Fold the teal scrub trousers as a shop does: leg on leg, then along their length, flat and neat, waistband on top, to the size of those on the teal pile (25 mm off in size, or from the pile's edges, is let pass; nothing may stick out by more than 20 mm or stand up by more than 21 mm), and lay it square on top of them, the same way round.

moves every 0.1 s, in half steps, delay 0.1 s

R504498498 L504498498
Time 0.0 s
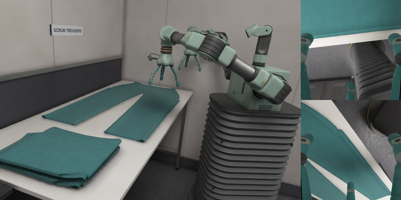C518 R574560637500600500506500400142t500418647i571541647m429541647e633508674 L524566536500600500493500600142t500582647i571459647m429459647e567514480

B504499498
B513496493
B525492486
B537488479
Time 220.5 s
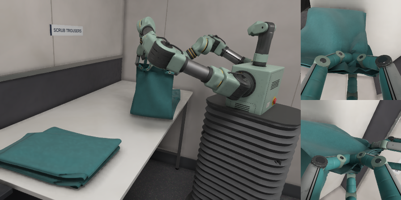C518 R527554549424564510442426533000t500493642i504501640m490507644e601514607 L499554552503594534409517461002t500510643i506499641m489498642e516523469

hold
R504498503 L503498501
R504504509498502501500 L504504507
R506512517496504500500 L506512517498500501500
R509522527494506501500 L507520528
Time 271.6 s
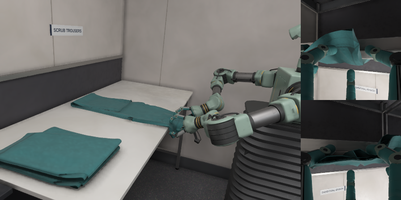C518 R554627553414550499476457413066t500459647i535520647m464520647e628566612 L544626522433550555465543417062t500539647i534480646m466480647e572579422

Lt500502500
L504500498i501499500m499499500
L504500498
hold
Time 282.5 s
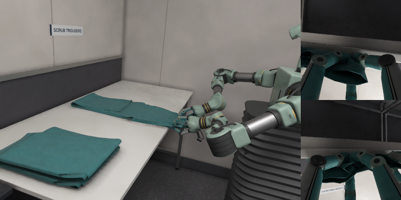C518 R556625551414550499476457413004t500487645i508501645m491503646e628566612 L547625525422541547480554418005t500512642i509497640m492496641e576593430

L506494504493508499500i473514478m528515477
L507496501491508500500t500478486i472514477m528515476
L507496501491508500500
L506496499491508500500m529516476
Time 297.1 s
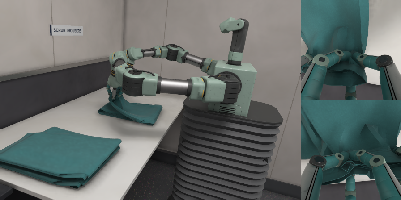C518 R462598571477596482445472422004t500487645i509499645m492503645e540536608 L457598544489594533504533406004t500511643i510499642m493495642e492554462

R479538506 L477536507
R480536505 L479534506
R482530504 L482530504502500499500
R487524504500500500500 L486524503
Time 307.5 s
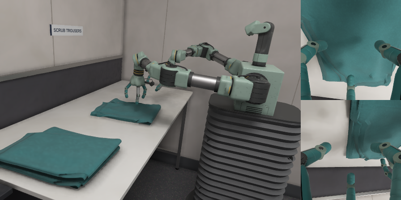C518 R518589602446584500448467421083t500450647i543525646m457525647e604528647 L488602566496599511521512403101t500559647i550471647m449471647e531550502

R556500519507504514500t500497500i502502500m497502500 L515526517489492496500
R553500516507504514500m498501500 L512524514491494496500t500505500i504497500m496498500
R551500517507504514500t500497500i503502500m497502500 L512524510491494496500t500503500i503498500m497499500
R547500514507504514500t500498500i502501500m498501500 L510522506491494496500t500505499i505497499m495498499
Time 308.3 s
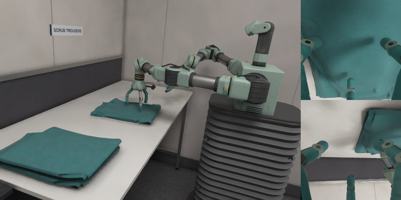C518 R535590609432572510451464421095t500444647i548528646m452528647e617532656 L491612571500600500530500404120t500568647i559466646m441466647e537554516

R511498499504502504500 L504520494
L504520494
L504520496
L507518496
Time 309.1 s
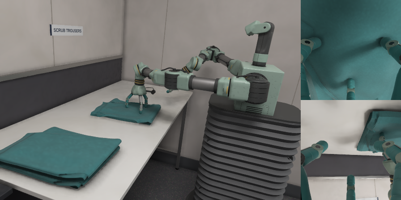C518 R536590609430571512451465420095t500444647i548528646m452528647e618533657 L492619570500600500530500405121t500568647i559466646m441466646e537558515

L504504496t500499500i500501500
hold
hold
hold
hold
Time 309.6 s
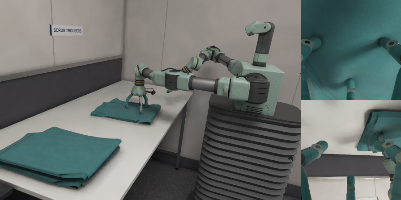C518 R536590609430571512451465420095t500444647i548528646m452528647e618533657 L492619570500600500530500405120t500568647i559466646m441466646e537558515

R498496496 Li500501501
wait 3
R501498497 Lm501500501
Li500501500
hold
L509502496500502500500
L515502495
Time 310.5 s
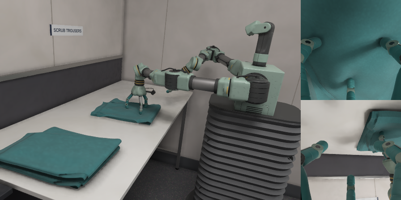C518 R535590609430571512451465420095t500444647i548528646m452528647e617533656 L492619570500600500530500405120t500568647i559466647m441466647e537558515

L522502491
L529502490500502500500m501500500
L535502489500504500500
L538502490
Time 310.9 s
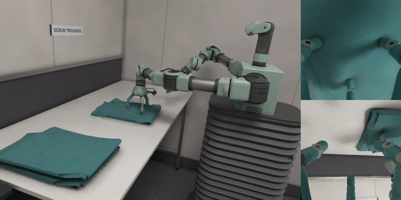C518 R535590609430571512451465420095t500444647i548528646m452528647e617533656 L494619569499600500529501404120t500567647i558466647m440465647e534558509

L541502488499504498500t500501500i502502500
L543502487499504498500m502502500
L546502488499506498500m503502500e490496476
L546502488
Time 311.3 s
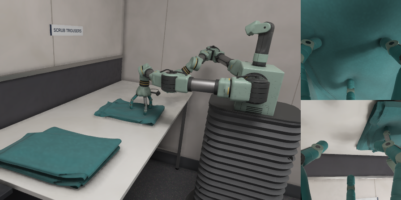C518 R535590609430571512451465420095t500444647i548528646m452528647e617533656 L501619568499600500527500404121t500568647i558466647m440465646e532558503

L546502488499506498500m503502500
L547502487
L547502487499506498500m503503501
L550502488
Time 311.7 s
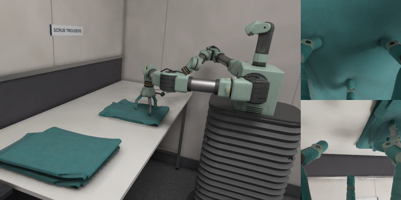C518 R535590609430571512451465420095t500444647i548528646m452528647e617533657 L508619566500600500524500403120t500568647i558466647m441465646e530557499

L550502488500506500500i502501499
L550502488
L547502487500506500500
L547502487i503500500
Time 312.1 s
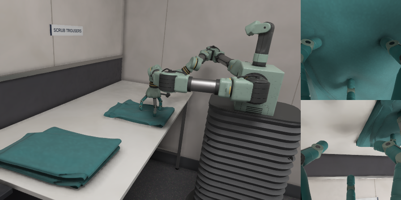C518 R535590609430571512451465420095t500444647i548528646m452528647e617533657 L515619565499600500521501402120t500568647i558467646m441466646e529556495

L546502488499504498500
L546502488499504498500
L544502489m503501501
L541502488
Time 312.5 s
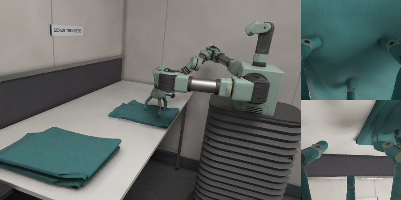C518 R535590609430571512451465420095t500444647i548528646m452528647e617533656 L523619563499600500519500402121t500568647i560466646m441466646e528555493

L539502489
L535502489m504501501
L533502490i500501501
L530502492
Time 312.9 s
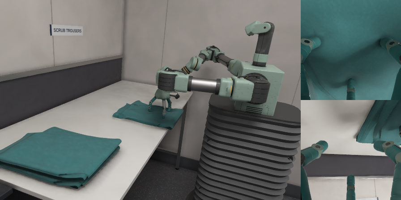C518 R535590609430571512451465420095t500444647i548528646m452528647e617533657 L528619562499600500518500402121t500568647i560466646m441466647e528554491

L523502493
L515502495i500501500m504502500
hold
hold
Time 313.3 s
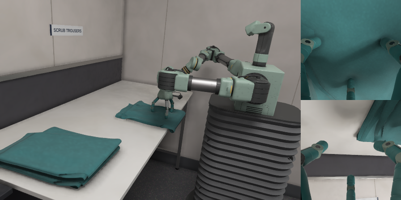C518 R536590609430571512451465420095t500444647i548528646m452528647e617533656 L532619561500600500518500402121t500568647i560466647m441466647e528554491

hold
R503498492501500502500 L504492498
R503500487500500504500 L504482498i499500500
R504502480 L504470498
R504504480500500504500 L503464496m502501501
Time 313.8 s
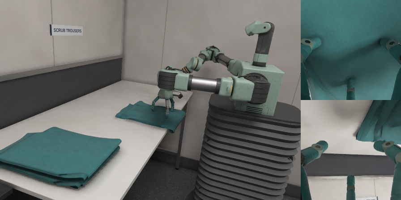C518 R536590607429570512451464420095t500444647i548528646m452528647e617533656 L532617561500600500518500402119t500568647i559466647m444467647e528552491

R504506476 L503458496m499499500
R505508475502500504500 L500460496501500502500t500499500i499500500m501501500
R505508470 L502464495505502511500t500498500m498499500
R505506470502500504500t500499500i501501500m499501500 L499470489512504523500m500501500e496490479
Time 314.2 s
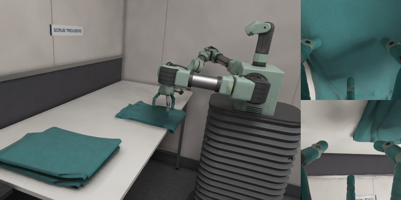C518 R536592603428568512452463420095t500444647i548528646m452528647e613534655 L532611561498600501518501402117t500568647i558466647m444467647e528547490

R504508469500500504500 L498474483513506531500t500495501i494504501m505503501
R505508466500500504500 L494474474515506535500t500497500i497502500m501501500
R505510466500500504500 L491476469515506535500t500493501i491505501m508505501
R504510467 L490476462515506535500t500499499i500500499m499500499
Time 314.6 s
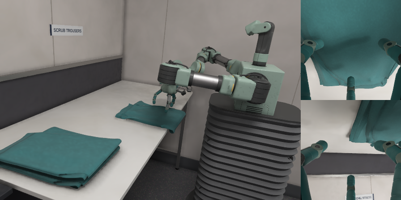C518 R537593598426566512453462420097t500443647i549528646m451529647e608535652 L530606558479597510513513402109t500563647i554469647m446469647e527545484

R504510467502500504500 L488478459514508533500t500498500i495503500m505503500
R504510467502500504500 L486480454514508533500t500492500i488507500m512506500
R505508466500500504500 L483480453517508534500t500500499i501499500m499499500
R504508469500500504500t500499500i501501500m499500500 L483482453517506534500t500502500i503498500m497498500
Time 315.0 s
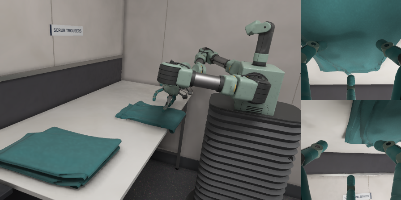C518 R537596593425565512454462420097t500443647i549528646m451529647e602537649 L527603551461590520505524403093t500557647i546473647m454474647e527544474

R505508470 L484482454517506534500t500503499m493496499
R504508473502500504500e470504477 L485484456514506533500t500499500i502499499m498499499
R505506475502500504500 L486486458515506535500t500498500
R504506478 L487488462515506535500t500498501i499501500m501501500
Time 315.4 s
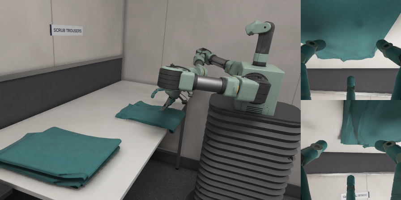C518 R537597588424563513455461420099t500443647i550529646m450528647e597537645 L523600544444578530495533406103t500559646i551470647m449470647e527547463

R504504480500500504500 L490490467515506535500t500499500i499501500
R504504485 L494490474514506533500t500499500
L496494484509504522500
R504500494501500502500
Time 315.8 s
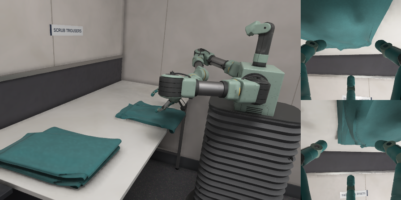C518 R538598586422562513455460420099t500442647i550529646m450528647e594539643 L521598539432563538485539409101t500558647i551471647m449471647e528553456

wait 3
L504498498
hold
R503498501
hold
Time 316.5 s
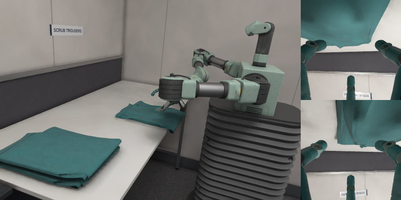C518 R538598585422561513456460420099t500442647i550529646m450528647e594539643 L521598539431562538485539409101t500558647i551471647m449471647e528553456

hold
hold
B499500500
B492499500
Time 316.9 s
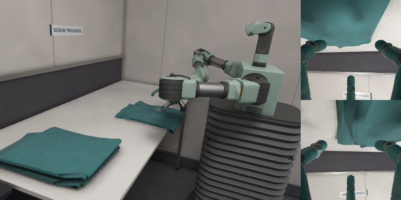C518 R538599586422561513456460420099t500442647i550529646m450528647e594539643 L521598539432562538485539409101t500558647i551471647m449471647e528553456

B479498500
R508494498 L508494498501500502500 B463497500
B450496501
B441495501
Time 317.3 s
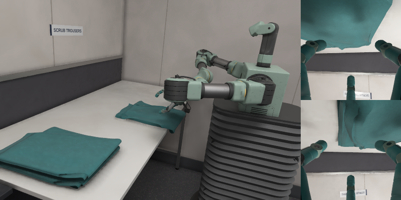C518 R550599582422562513456461420099t500442647i550529646m450528647e606538640 L533599536431562538485539409101t500558647i551471647m449471647e540553453

B437494501
L499500503 B437494500
B443495500
B453496500
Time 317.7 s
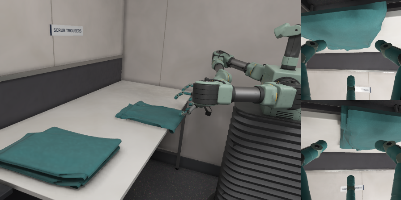C518 R575598576422561513456460420099t500442647i550529646m450528647e630539634 L558598529431561538485539409101t500558647i551471647m449471647e564554447

B467497501
B483498501
hold
hold
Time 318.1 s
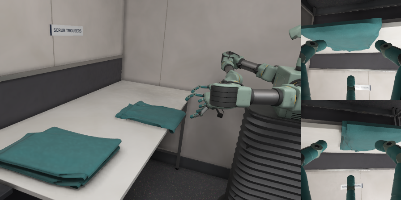C518 R583598574422561513456460419099t500442647i550529646m450528647e639539632 L567598527431561538485539409101t500558647i551471647m449471647e573554444

hold
hold
hold
hold
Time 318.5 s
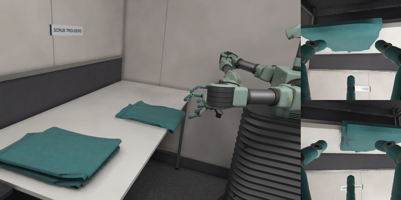C518 R583598574422561513456460419099t500442647i550529646m450528647e638539632 L566598527431562538485539409101t500558647i551471647m449471647e573554444

hold
hold
R499510498501500502500 L500510500501500502500
R499522498 L501522502i499501500m501500500
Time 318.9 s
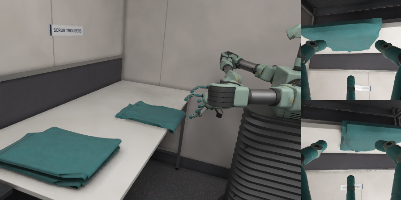C518 R582599574422561513456460419099t500442647i550529646m450528647e638539632 L566599527431561538485539409101t500558647i551471647m449471647e573554444

R497538499500500504500 L499540503502500504500t500496500i494503500m506503500
R493548499500500504500 L496548506503500505500t500501500i499500500m501500500
R491556500500500504500 L495556507t500501500
R488560499500500504500 L493560508503500505500t500501500i502499500m498499500
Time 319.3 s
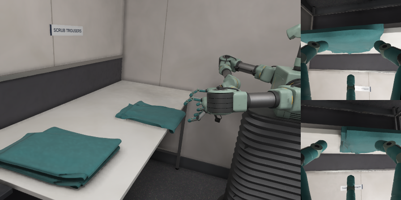C518 R581607574421559513457460419099t500442647i550529646m450528647e637548631 L565607528430559539484540410097t500558647i548472647m451472647e573562445

R488560499500500504500e492558493 L490562507e504540500
R488560499501500506500e492554493 L491560509503502505500e507548496
R488552499 L491552509
R487548500502500504500 L491548509502500504500
